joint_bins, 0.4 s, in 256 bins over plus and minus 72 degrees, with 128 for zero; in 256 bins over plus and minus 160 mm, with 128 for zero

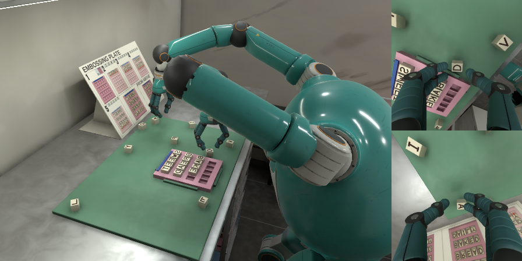R joints 127 50 -113 69 120 -73 -34, 616 -186 73, 1 0 -100, 35 94 0, 27, tips 0 -23 146, 12 21 146, -12 21 147. L joints 132 33 -96 108 -73 68 -57, 372 -53 60, 1 0 -100, -90 -43 -1, 33, tips 0 26 145, 12 -24 146, -12 -24 147. Torso joints 420. Base. Camera 160 813 635, 25 -82 -51, -94 -33 6

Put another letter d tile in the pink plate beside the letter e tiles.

128 128 128 128 128 128 128 54 128 128 128 128 128 128 128 128 128 127 127 127 128 126 127 129 67 128 128 128 128 128 128 128 128 128 128 128 128 128
